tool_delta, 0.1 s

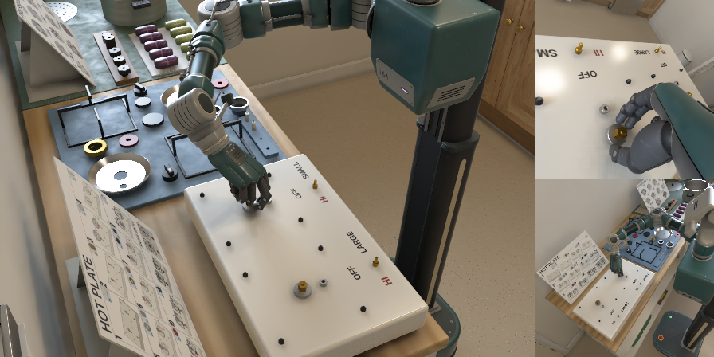R -53 807 887, 1 100 0, 88 -1 -47, 27, tips 15 26 124, 23 68 126, 6 68 125, -10 40 66, -21 39 60. Base. Camera 1767, -1 65 76, 100 2 0

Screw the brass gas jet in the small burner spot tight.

R499501500501501443494t501506499i500498500m500498499r500500499l501500499 B500500500
